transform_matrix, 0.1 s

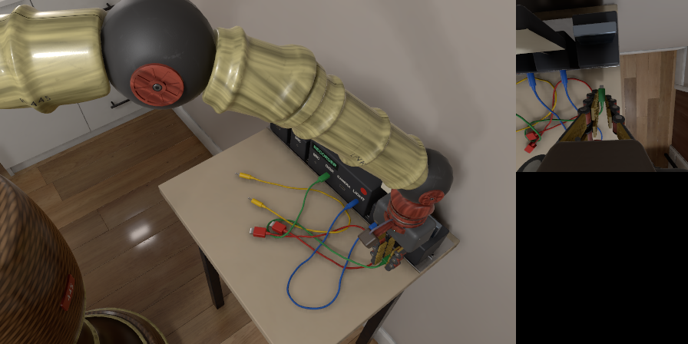R 809 53 68, 5 2 -100, 51 -86 0, 13. Camera 541 -319 828, 2 63 -78, 100 -5 -1
matrix: 0.860 0.508 0.046 0.809 0.507 -0.861 0.024 0.053 0.052 0.002 -0.999 0.068; gripper: 0.013

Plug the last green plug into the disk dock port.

matrix: 0.835 0.547 0.051 0.827 0.547 -0.837 0.025 0.063 0.057 0.007 -0.998 0.056; gripper: 0.000
